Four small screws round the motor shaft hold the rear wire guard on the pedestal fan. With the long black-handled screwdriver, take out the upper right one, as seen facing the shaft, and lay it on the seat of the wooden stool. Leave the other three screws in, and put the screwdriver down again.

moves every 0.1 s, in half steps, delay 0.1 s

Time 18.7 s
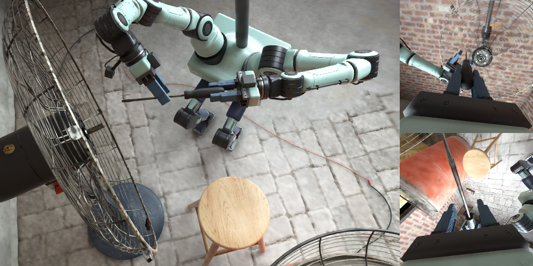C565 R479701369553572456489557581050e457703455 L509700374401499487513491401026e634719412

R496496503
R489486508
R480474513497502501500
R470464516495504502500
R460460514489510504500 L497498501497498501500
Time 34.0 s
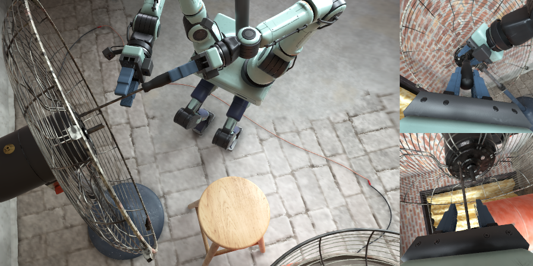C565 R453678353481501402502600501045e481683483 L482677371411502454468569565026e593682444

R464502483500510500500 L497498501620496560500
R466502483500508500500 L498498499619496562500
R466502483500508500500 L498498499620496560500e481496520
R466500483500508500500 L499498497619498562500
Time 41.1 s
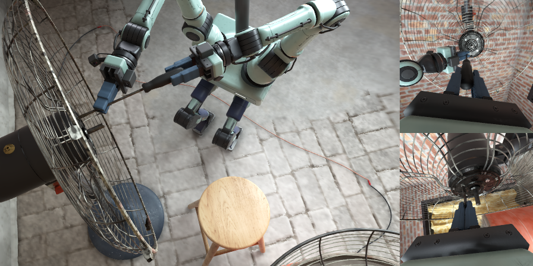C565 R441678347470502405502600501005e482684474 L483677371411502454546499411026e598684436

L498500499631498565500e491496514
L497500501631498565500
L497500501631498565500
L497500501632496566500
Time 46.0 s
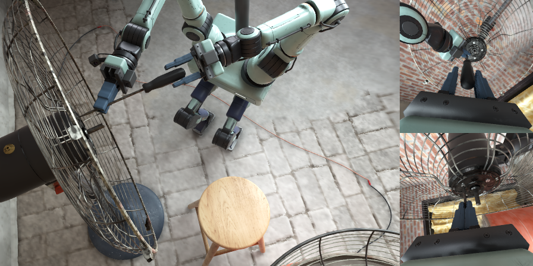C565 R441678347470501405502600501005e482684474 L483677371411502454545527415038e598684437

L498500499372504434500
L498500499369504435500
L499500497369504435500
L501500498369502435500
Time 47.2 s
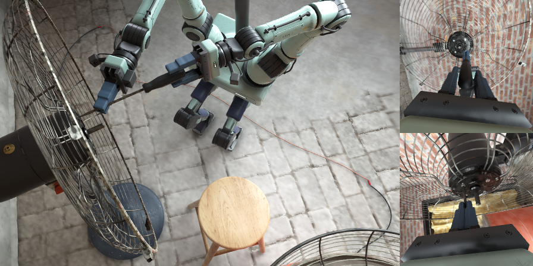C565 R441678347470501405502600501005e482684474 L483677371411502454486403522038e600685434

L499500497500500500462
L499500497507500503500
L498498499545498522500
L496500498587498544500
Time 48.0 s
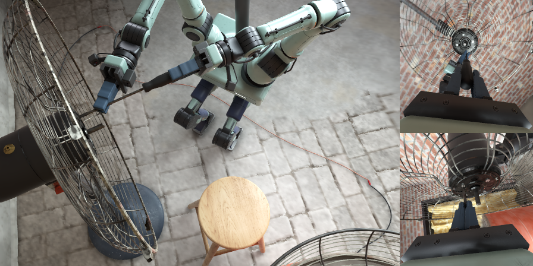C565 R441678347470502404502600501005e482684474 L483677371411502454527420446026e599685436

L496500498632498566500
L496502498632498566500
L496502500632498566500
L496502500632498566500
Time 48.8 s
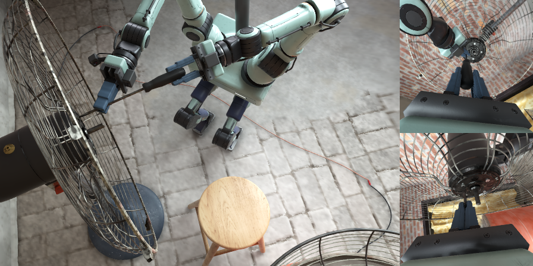C565 R441678347470502404502600501005e482684474 L483677371412502453531577444026e597684438

L496500500631498568500e484492523
L496500500631498568500
L496498500631498568500
L496498500632498566500
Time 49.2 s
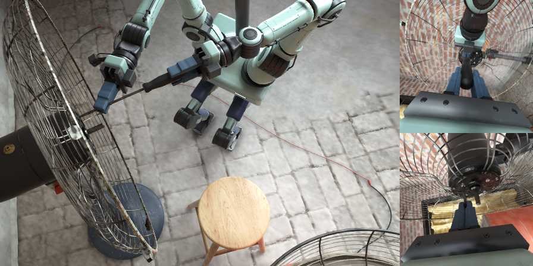C565 R441678347470502404502600501005e482684474 L483677371412502453493598519026e594682443

L496498500632498566500
L496498500631498568500
L496500500631496568500
L496500500631496568500e487498514
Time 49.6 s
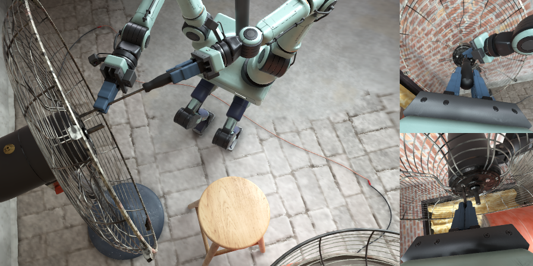C565 R441678347471502404502600501005e482684474 L483677371412502453459545579026e591682447

L496498498631498568500
L496498498631498568500
L496498500631498568500e489498510
L496498500631496568500
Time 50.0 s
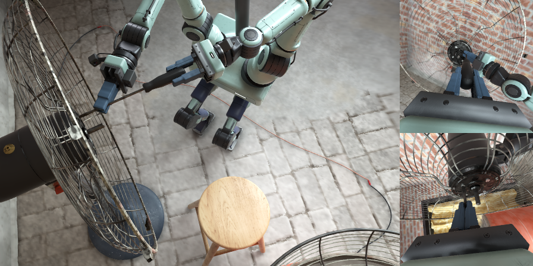C565 R441678347470502404502600501005e482684474 L483677371411502454457459580026e589681449

L496498500632496566500
L498498499624498565500
L496498498587498544500
hold
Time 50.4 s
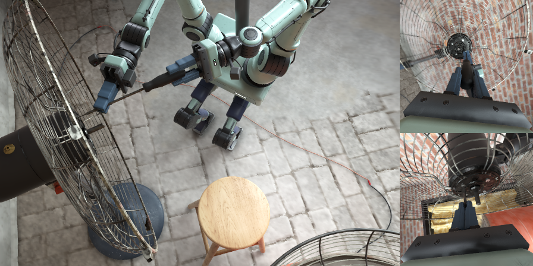C565 R441678347471502404502600501005e482684474 L483677371411502454483405528026e589681450

L496498498514500507500
L496500498
hold
L496500498500500500512
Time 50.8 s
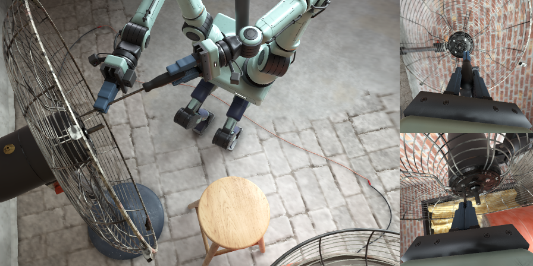C565 R441678347470502404502600501005e482684474 L483677371411503454486403521026e588681450

hold
hold
hold
L500500500493500497500e498500504
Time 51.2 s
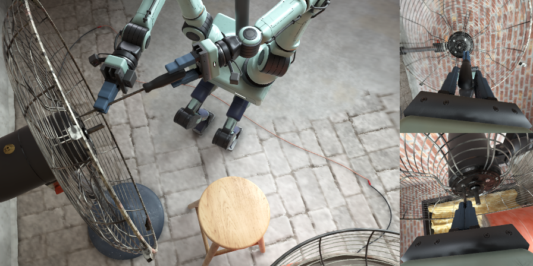C565 R441678347470501405502600501005e482684474 L483677371411503454486403522038e588681450

L502500501455502478500e498500504
L502502501413504456500
L501502498382504441500
L500500500373504436500
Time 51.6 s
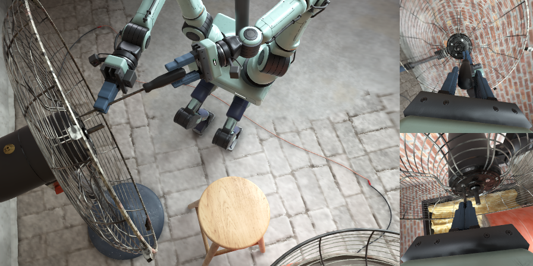C565 R441678347470501405502600501005e482684474 L483677371411502454468426559038e589681450

L500500500369502435500e508502493
L500500500369502435500
L499500497369502435500
L499500497370504433500
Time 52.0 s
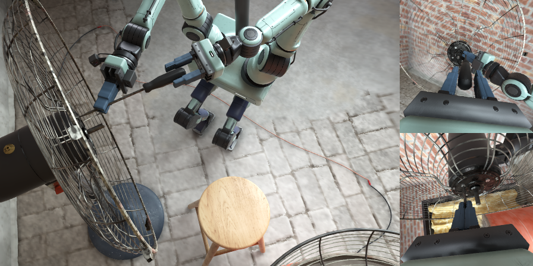C565 R441678347470501405502600501005e482684474 L483677371411502454454505589038e590682448

L499500497369504432500
L500500500370504433500e514502485
L500502500369504435500e516504481
L500502500369504435500
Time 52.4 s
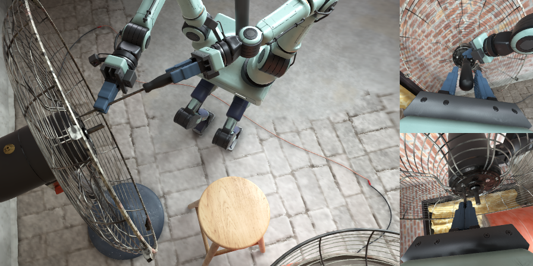C565 R441678347470501405502600501005e482684474 L483677371411502454475581552038e593682445

L498500499369504435500
L498500499369502435500
L499500497369502435500
L500500500370504433500
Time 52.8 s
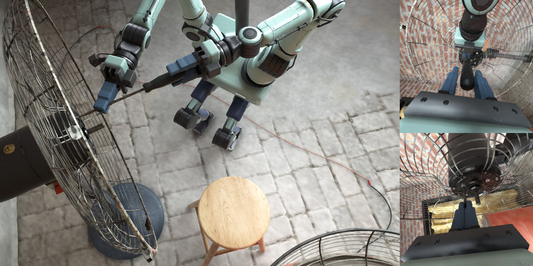C565 R441678347470501405502600501005e482684474 L483677371411502454514596476038e597683440

L500500500370504433500
L500500500370504433500
L500502500369504435500
L499502497371502436500
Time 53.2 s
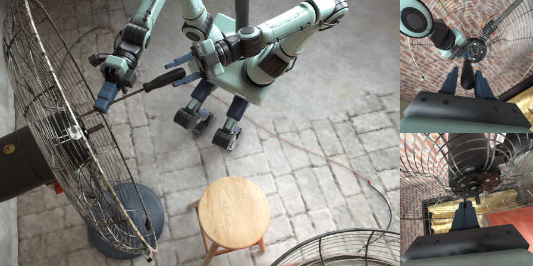C565 R441678347470501405502600501005e482684474 L483677371411502454543538418038e598684438

L498502499371504436500
L499500497371502436500
L500500500369504435500
L501500498369502435500
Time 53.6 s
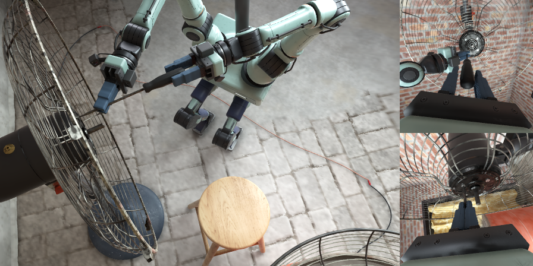C565 R441678347470501405502600501005e482684474 L483677371411502454539451422038e599685436

L500500500370504433500
L498500499372502434500
L498500499372502434500
L500502500378502439500
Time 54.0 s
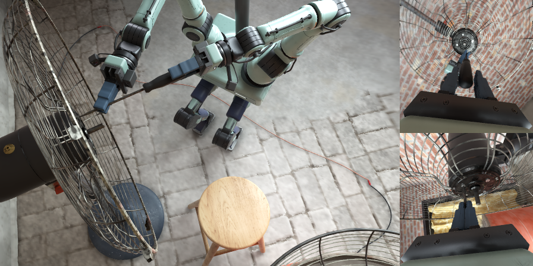C565 R441678347470501405502600501005e482684474 L483677371411503454505401484038e599685435

L501500498414502456500
L501500498457502479500
hold
hold
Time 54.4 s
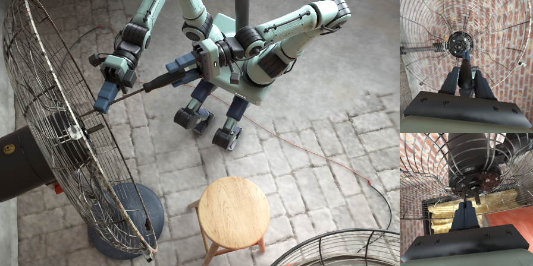C565 R441678347470501405502600501005e482684474 L483677371411502454486404522038e600685434

hold
L498502499502500501462
L498502499509500504500
L498498499545498522500
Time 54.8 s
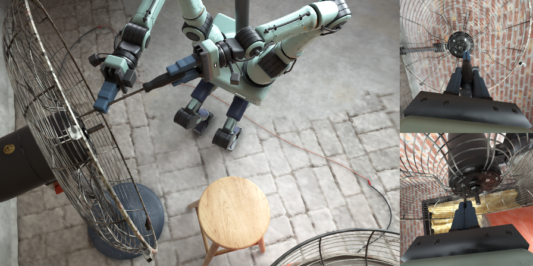C565 R441678347470501404502600501005e482684474 L483677371411502454487403521027e600685434

L496498498587498544500
L496500498618498559500
L496500498628498566500
L496500498631496565500
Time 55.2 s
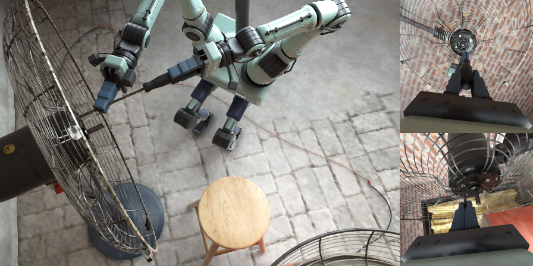C565 R441678347470502404502600501005e482684474 L483677371411502454518409462026e599685435

L496500500632496566500
L496500498632498566500
L496502498632498566500
L496502498632498566500
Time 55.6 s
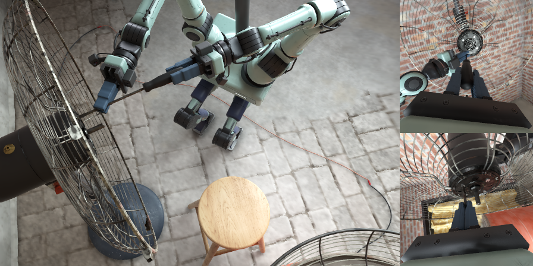C565 R441678347471502404502600501005e482684474 L483677371411502454545476414026e599685436

L496500500632498566500
L497500501632498566500
L497500501631498565500
L497502501631498565500e490494515
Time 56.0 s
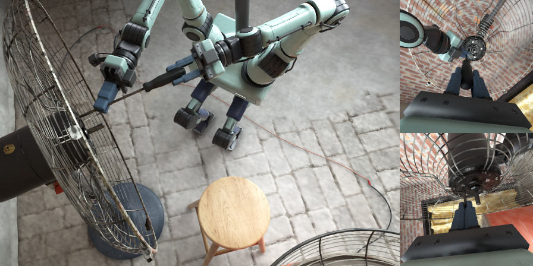C565 R441678347471502404502600501005e482684474 L483677371412502453538561431026e598684438

L497500501630498567500
L497500501630498567500e480492528
L497500501630498567500
L497500501630498567500
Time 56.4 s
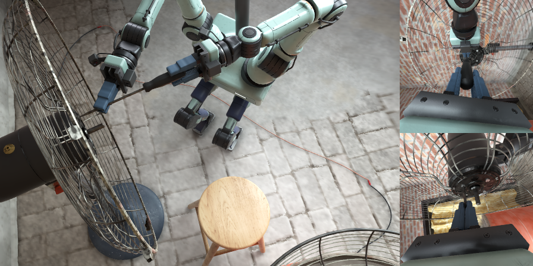C565 R441678347471502404502600501006e482684474 L483677371412502453503600500026e595683442

L497498501631498565500
L497498501631498565500
L497498501630498567500
L497500501631498568500
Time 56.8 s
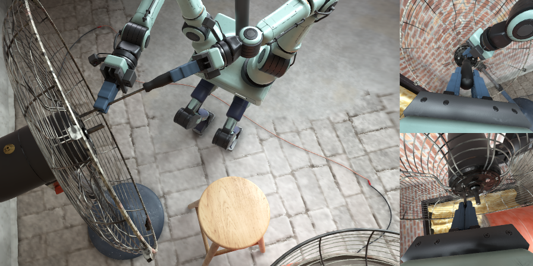C565 R441678347471502404502600501006e482684474 L483677371412503453466564569026e591682447

L497500501631498568500
L497498501630498567500
L497498501630498567500e487498514
L497498501630498567500
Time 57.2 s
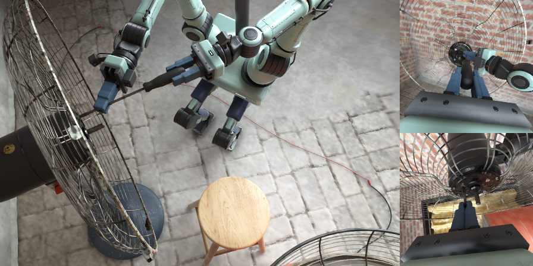C565 R441678347471502404502600501005e481684474 L483677371412502453454480586026e590682449

L498498499631498568500
L498498499631498568500
L498498499622498564500e493498505
L498498499586498544500
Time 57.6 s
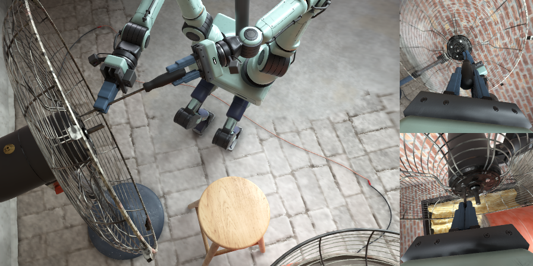C565 R441678347471502404502600501005e481684474 L483677371411502454477411540026e589681450

L497498501545498522500
L498498499514500507500
L498500499
hold
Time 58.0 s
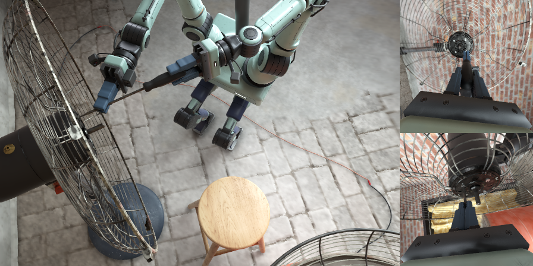C565 R441678347471502404502600501005e482684474 L483677371411503454486403521026e588681451

hold
L498500499500500500512
hold
hold
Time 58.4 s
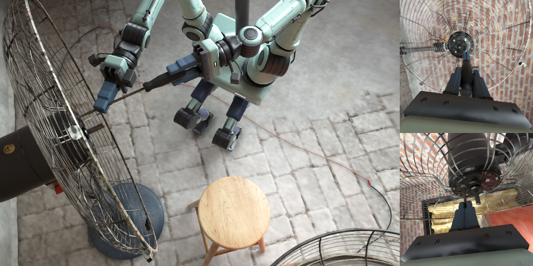C565 R441678347470501405502600501005e482684474 L483677371411502454486403521038e588681451

hold
L499500497493500497500
L501500498455502478500
L500500500413502456500
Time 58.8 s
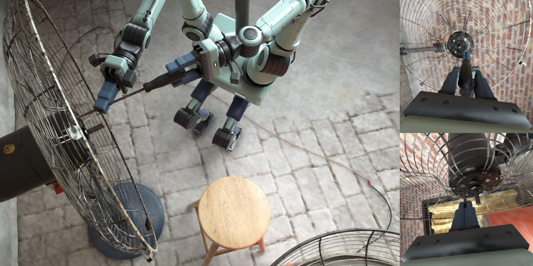C565 R441678347470501405502600501005e482684474 L483677371411502454483406529038e588681451

L500502500382504441500
L500502500372504434500
L501502498370504433500e505502494
L501500498369502435500e504502495
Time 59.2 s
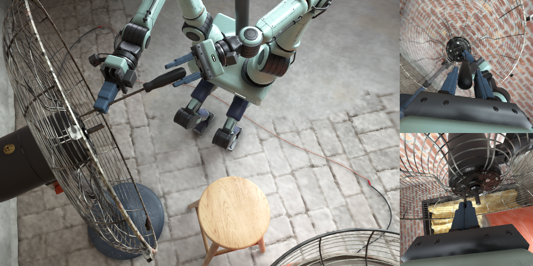C565 R441678347470501405502600501005e482684474 L483677371411503454457462582038e589681449

L499500497369504435500
L498500499369504435500
L498500499369504435500
L500500500369504435500
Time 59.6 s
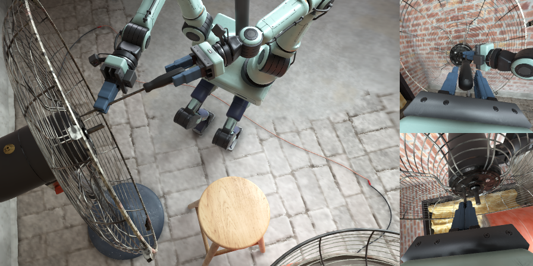C565 R441678347470501405502600501005e482684474 L483677371411502454461548578038e591682447

L501500498369502435500e514502485
L500500500370502433500
L498502499370502433500
L498500499370504433500
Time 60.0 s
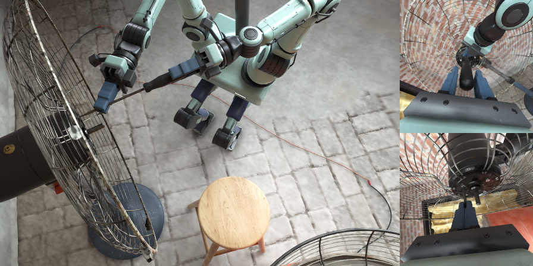C565 R441678347470501405502600501005e482684474 L483677371411502454494599516038e594682445

L499500497369504435500
L501500498369504435500
L500502500369504435500
L498502499370504433500
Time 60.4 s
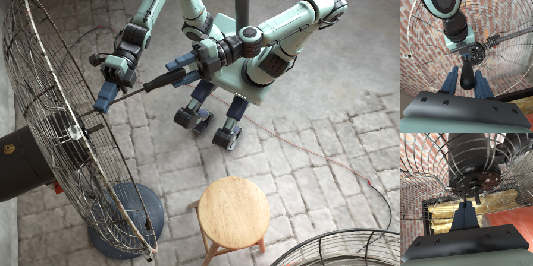C565 R441678347470501405502600501005e482684474 L483677371411502454532574441038e598684439

L498500499370502433500
L500500500369502435500
L500500500371504436500
L501502498371504436500
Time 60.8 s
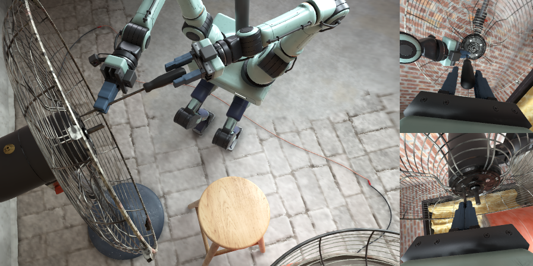C565 R441678347470501405502600501005e482684474 L483677371411502454546494411038e599684437

L498500499372504434500
L498500499369502435500
L498500499369502435500
L500502500369504435500
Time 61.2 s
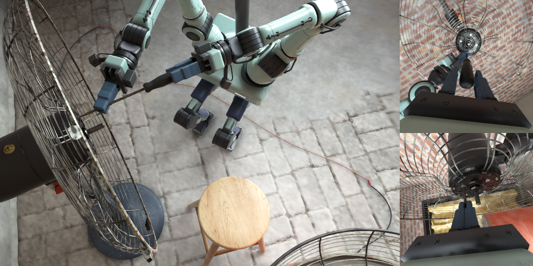C565 R441678347470501405502600501005e482684474 L483677371411502454525418448038e599685436

L501502498372504434500
L500500500379502437500
L499500497416502457500
L498500499457500479500
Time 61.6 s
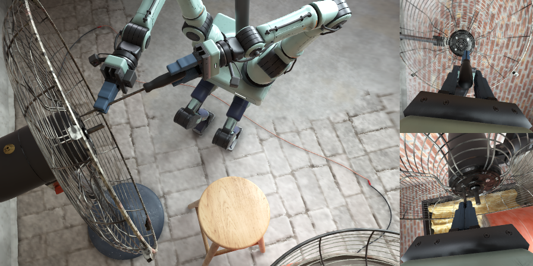C565 R441678347470501405502600501005e482684474 L483677371411503454489402516038e600685435

hold
hold
hold
L501500498502500501462
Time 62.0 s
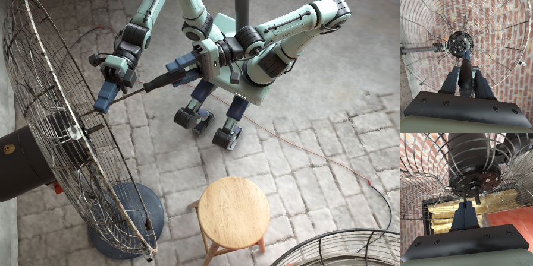C565 R441678347470501405502600501005e482684474 L483677371411502454486403522038e600685435

L501500498509500504500
L499500497545500522500
L499498497587498544500
L498500499618498559500
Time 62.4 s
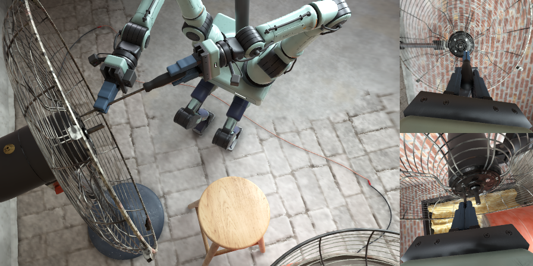C565 R441678347471502404502600501005e482684474 L483677371411502454498400499026e600685435

L498500499629498564500
L498500499631498565500
L498500499631496565500
L497500501631496565500
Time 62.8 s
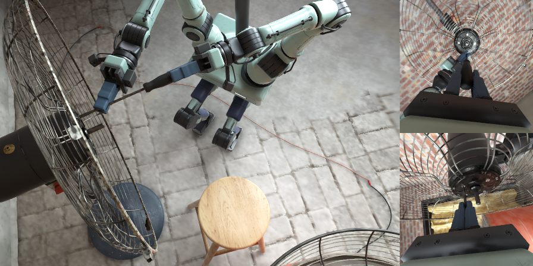C565 R441678347471502404502600501006e482684474 L483677371411502454535437431026e599685436

L498500499631498565500
L498500499630498567500
L498500499631498565500
L497500501631498565500
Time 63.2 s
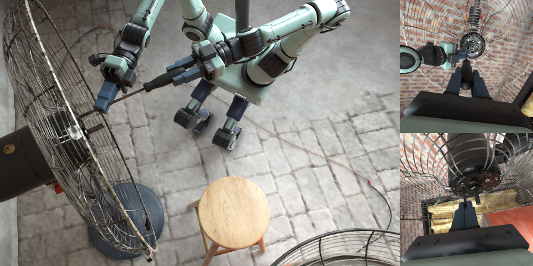C565 R441678347471502404502600501005e482684474 L483677371411502454546521414026e599684437

L497500501631498565500e489494517
L497500501631496565500
L497500501631498565500
L497500501630498567500
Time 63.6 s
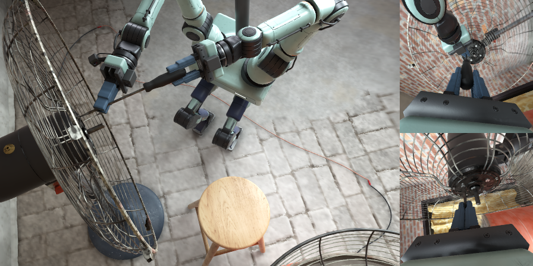C565 R441678347470502404502600501005e482684474 L483677371412502453523589462026e596683441

L498500499630498567500
L497500501630498567500e475494533
L497498501631498565500
L497498501631498565500
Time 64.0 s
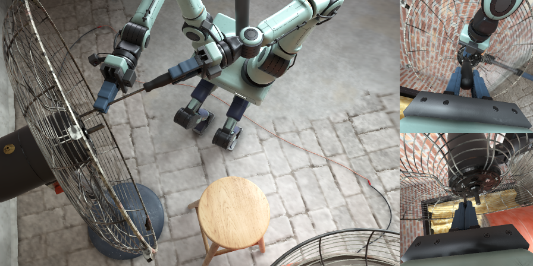C565 R441678347471502404502600501005e482684474 L483677371412502453482591538026e593682446

L497498501631498565500
L497500501630496567500
L497500501630496567500
L498500499631498568500
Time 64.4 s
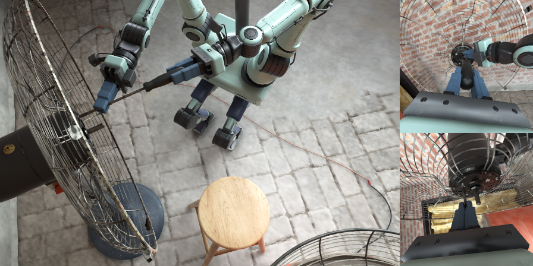C565 R441678347471502404502600501005e482684474 L483677371412502453455524586026e590682449

L498500499631498568500
L498500499631498568500e489498508
L497498501631498565500
L498498499631498565500
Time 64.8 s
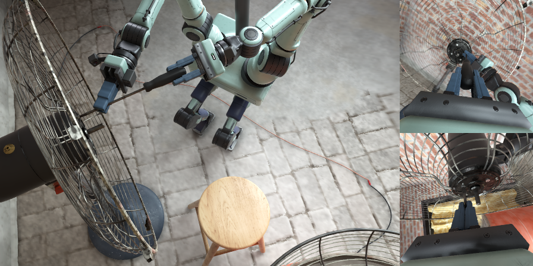C565 R441678347471502404502600501005e482684474 L483677371412502453462439569026e588681451

L498498499623498562500
L498500499587498544500
hold
hold
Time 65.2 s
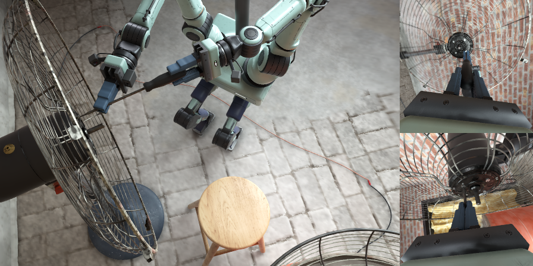C565 R441678347471502404502600501005e482684474 L483677371411503454485404523026e588681452

hold
hold
L498500499502500501512
hold
hold
